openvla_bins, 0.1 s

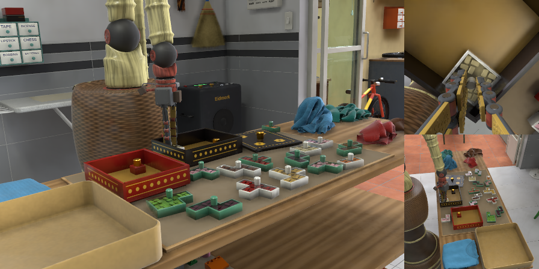R -109 17 1351, 4 97 25, -18 25 -95, 13. Base. Camera 398, -4 -97 -24

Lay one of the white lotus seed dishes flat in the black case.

128 128 128 128 128 128 55 128 128 128
